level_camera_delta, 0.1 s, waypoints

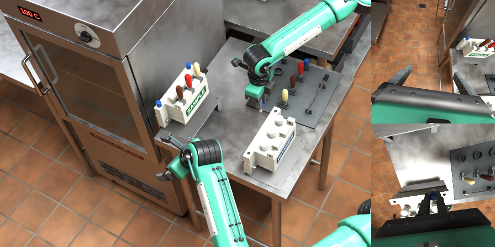R 48 1367 1065, 0 100 0, 52 0 85, 16. L -214 1232 778, -49 77 42, 65 0 76, 110. Camera 2398, -12 80 59, 99 15 0

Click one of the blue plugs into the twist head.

R478494423501498500484 L500500500
